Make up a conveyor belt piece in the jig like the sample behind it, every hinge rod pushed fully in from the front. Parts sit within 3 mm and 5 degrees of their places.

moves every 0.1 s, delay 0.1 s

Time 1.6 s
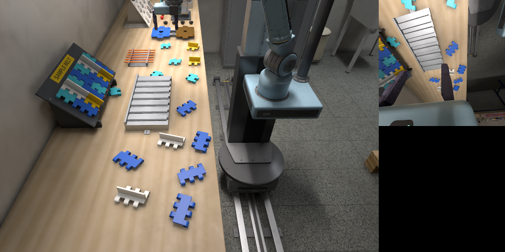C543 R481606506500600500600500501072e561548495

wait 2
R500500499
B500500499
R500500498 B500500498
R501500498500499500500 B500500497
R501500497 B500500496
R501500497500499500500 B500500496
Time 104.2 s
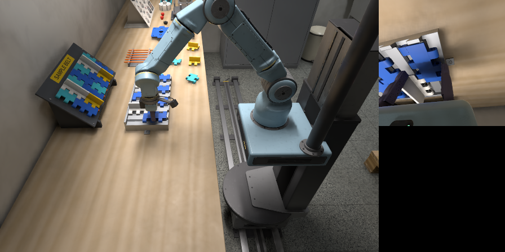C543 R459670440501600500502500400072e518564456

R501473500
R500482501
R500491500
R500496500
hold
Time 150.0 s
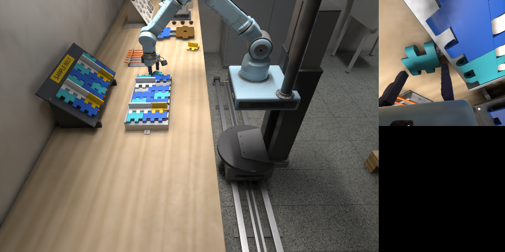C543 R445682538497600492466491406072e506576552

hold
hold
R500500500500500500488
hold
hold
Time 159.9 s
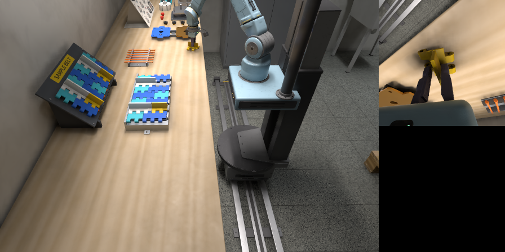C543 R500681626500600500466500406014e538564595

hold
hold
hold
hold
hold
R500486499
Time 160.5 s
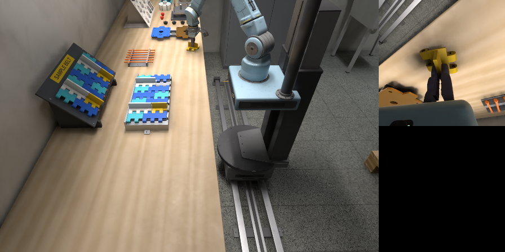C543 R500681626500600500466500406005e538564595

R498472495
R494467479500498500500
R488470462500497500500
R484480449500496499500
R482491442500495499500
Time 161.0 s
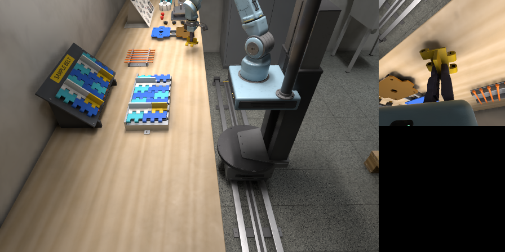C543 R497667614500600500469500405005e542555581

R482498441500495500500
R482498440500494500500
R482498440499494500500
R481498440499494500500
R481498440500494500500e492500478
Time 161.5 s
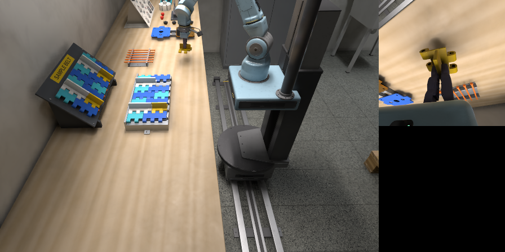C543 R487665582500600500479500402005e538552566

R482498442500494500500
R482498442500494500500
R482498440500494500500
R482498440500494500500
R482498442499494500500
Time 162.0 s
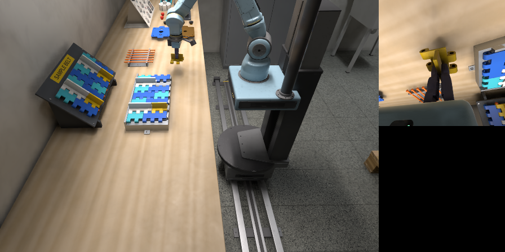C543 R477664550500600501491501400005e532554553

R482498441499494500500
R482499442500495500500
R483499444500496500500
R485501451500497500500
R489505465500498500500
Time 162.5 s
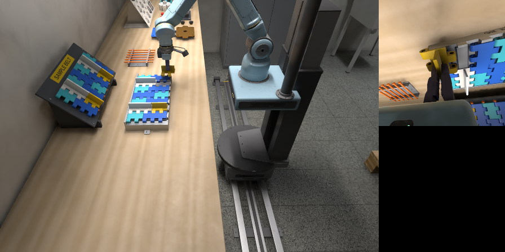C543 R467663519501600501500501400005e524559540

R494508480
R497506492499499500500
hold
hold
hold
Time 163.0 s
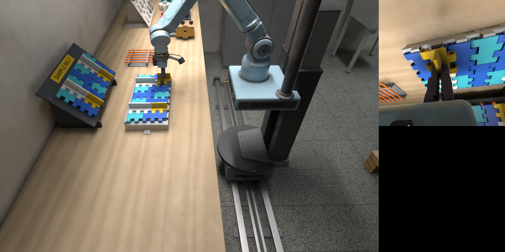C543 R465666511501600500502500400005e521562537

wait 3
R499500500
R497501500
R496502501500500501500
R496502501
R497502501
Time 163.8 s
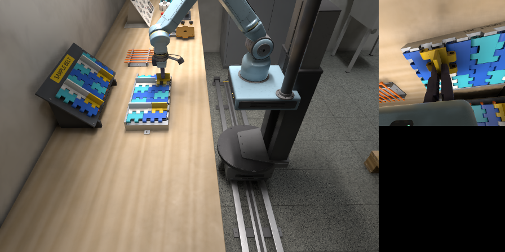C543 R464667511500600500502500400005e521563537

R498503500
R499504500
R500505500
R500505500
R500504500
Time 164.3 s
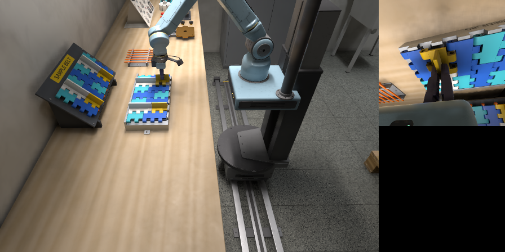C543 R463669511500600500502500400005e519564537

R500504500
R500505500
R500505500
R500505500
hold
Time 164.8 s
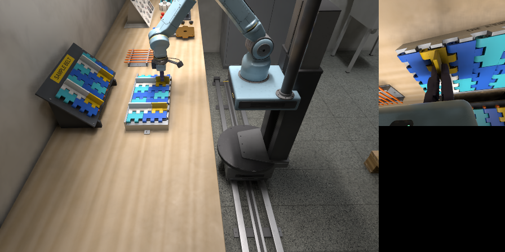C543 R463671511500600500502500400005e518565536

R500502500
hold
hold
hold
R500499500500501500514
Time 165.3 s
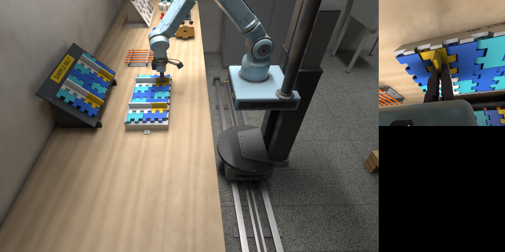C543 R463672511500600500502500400005e518565536

hold
R500500500
hold
R500499500
R500497500
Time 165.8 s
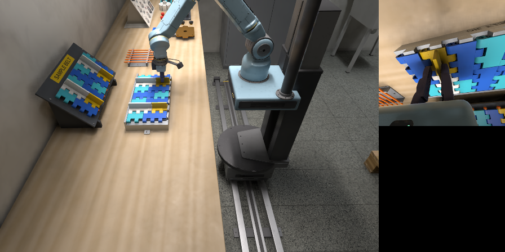C543 R463672511500600500501500400020e518565536

R500490501
R499478503
R496472517
R491476539
R486485556
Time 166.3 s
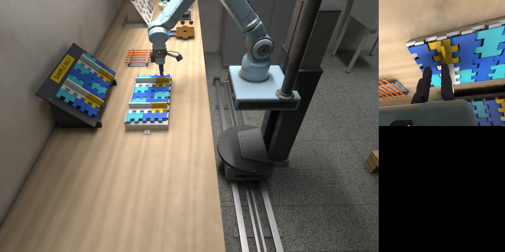C543 R461661519500600500501500400020e522561541

R485494561
R485499562
R485500561
R485500562
R485500562
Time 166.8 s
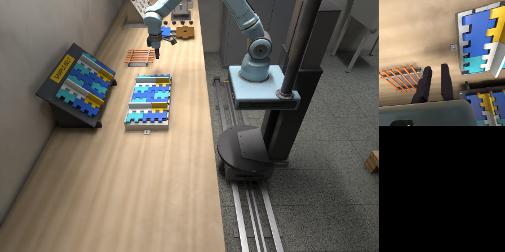C543 R453660553500600500501500400020e520562557

R485500562e493511533
R485500562
R485500562
R485500562
R485502561
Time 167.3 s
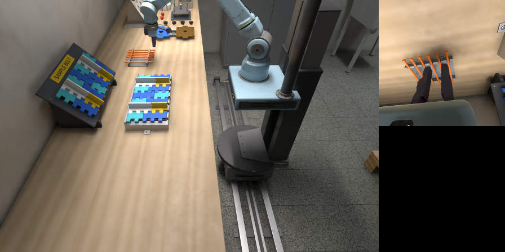C543 R444660586500600500501500400020e516570574

R485504562
R487514553
R490529540500499500500
R493536524
R497530510
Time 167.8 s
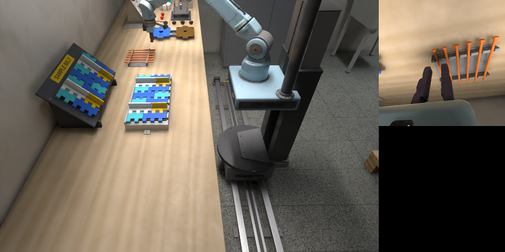C543 R438670612501600499502499400020e508585588

R500519502
hold
R500501499
hold
hold
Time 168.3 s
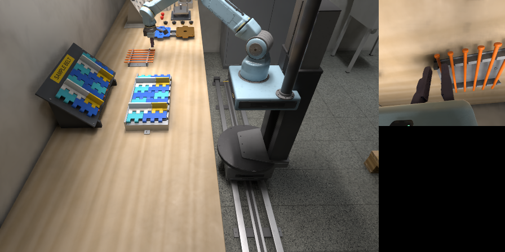C543 R438675612500600500502500400020e507587589

hold
R499504500500501500496
R498510501
R497515502
R498516502
R499514500
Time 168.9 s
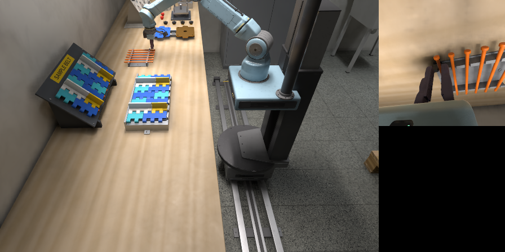C543 R437680613500600500501500400016e505591590

R500508500
R500504500
hold
hold
hold
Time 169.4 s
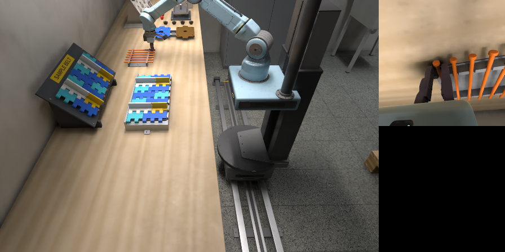C543 R437683613500600500501500400016e505592590

R500500501500500500484
R500500502
hold
hold
hold
R500486500
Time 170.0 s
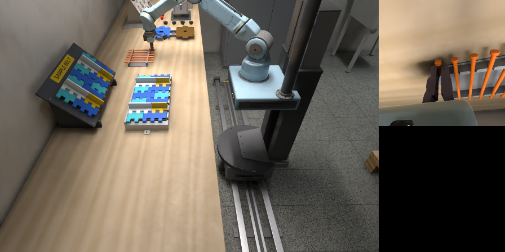C543 R437683613500600500501500400006e505592590

R501470498
R504455492
R508451483
R516462468
R522478454
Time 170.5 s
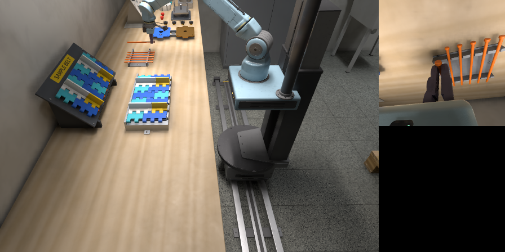C543 R439664608500600500501500400006e512578583

R526491445
R527497444
R527500444
R526500444e517480476
R527500443
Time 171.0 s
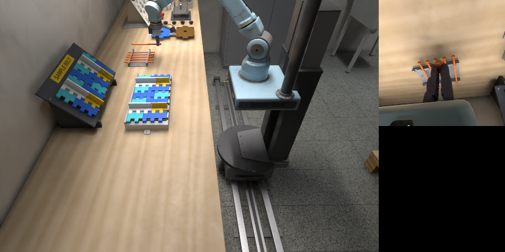C543 R454660579500600500501500400006e522563568

R527500444
R527500444
R527500444500499499500
R527500444
R526500444
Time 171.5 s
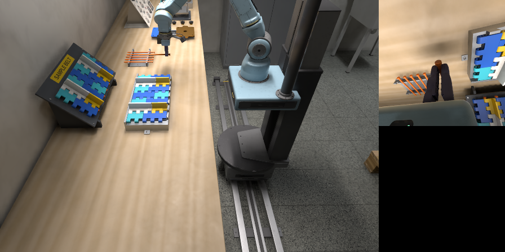C543 R469660548501600500502500400006e531555554

R527500444
R527500444
R527500445
R527500445
R527500444
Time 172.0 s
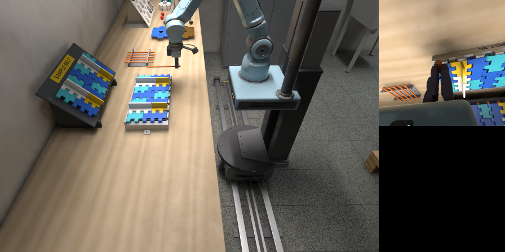C543 R483660518501600500502500400006e537552540

R527500443
R526499444
R526499445
R527500444
R528500444
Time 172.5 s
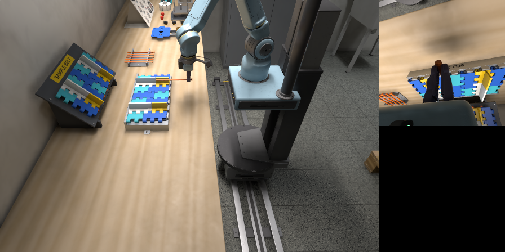C543 R498660488501600500502500400006e541552526

R528501443
R527503444
R523513452499500499500
R518523461
R510525479
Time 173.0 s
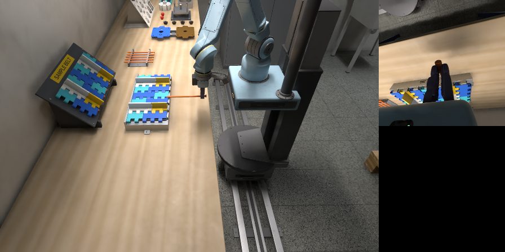C543 R512664459502600500502500400006e541558510

R504522492
R500513500
hold
hold
hold
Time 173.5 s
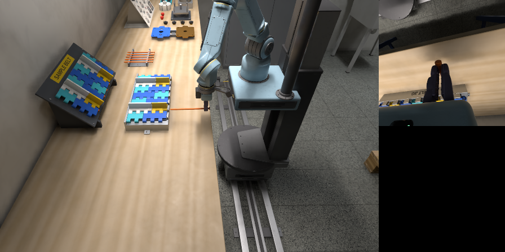C543 R514671456502600500502500400006e539561506

hold
R500501500
R499503500
R499505500
R499506500500500501500
R499506501
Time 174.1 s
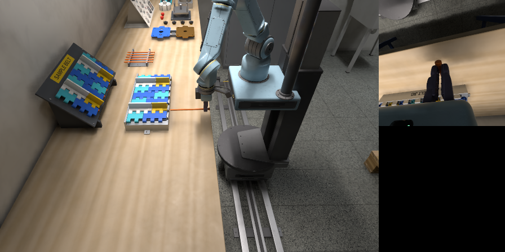C543 R513673456502600500502500400006e538562505

R498505501
R497505501
R497505500
R497505500
R496504500
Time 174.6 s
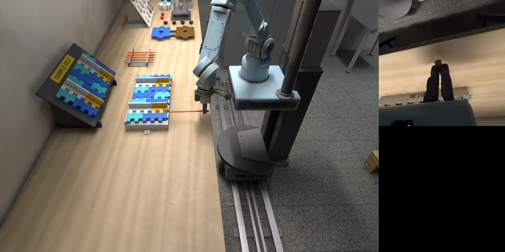C543 R512676456501600500502500400006e536563504

R495503500
R495502500
R495501500
R495501500
R495501500
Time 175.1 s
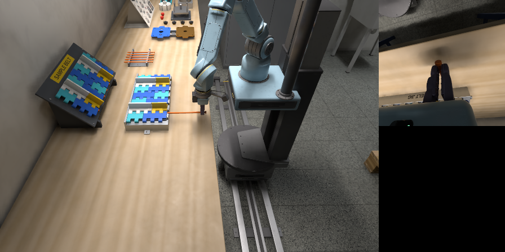C543 R510677456501600500502500400006e535565504

R497500500e496501502
Re497501502
hold
hold
R495500500
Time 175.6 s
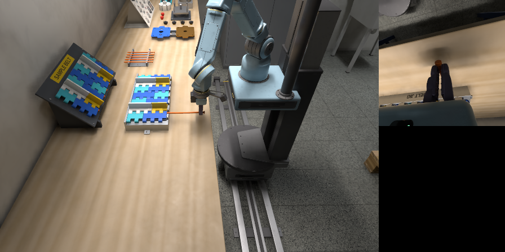C543 R509677456501600500502500400006e534565504

R490500500
R482500500
R476500500
R473500500
R473500499
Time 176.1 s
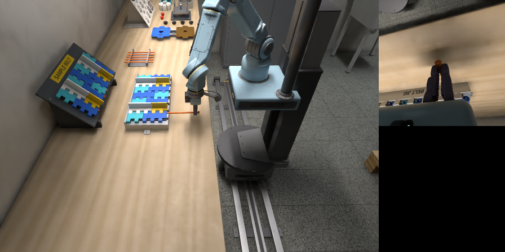C543 R500677456501600500502500400006e528568505

R472500499
R472500499
R472500500
R473500500
R476500500
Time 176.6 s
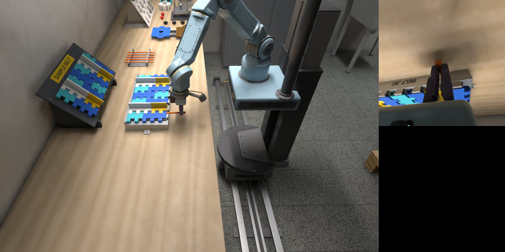C543 R485677455501600500502500400006e521574505

R480500500
R486500500
R491500499
hold
R499500500
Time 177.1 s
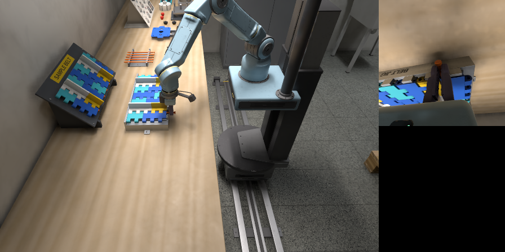C543 R476677455501600500502500400006e518577505

hold
hold
R500500500501500500533
hold
R500500500500500500500
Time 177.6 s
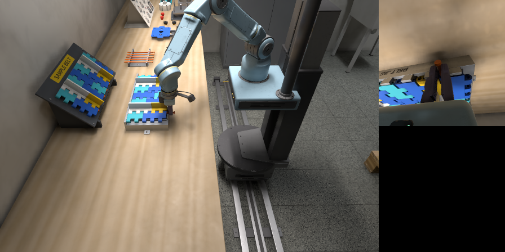C543 R476677455501600500502500400019e518577505

hold
hold
hold
R500500499
R502499497
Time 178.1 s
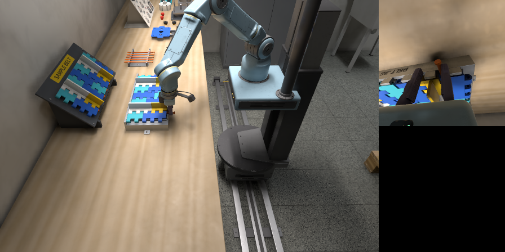C543 R476677455501600500502500400039e518577505

R504499494
R510499495
R515499498
R516499501
R513500503
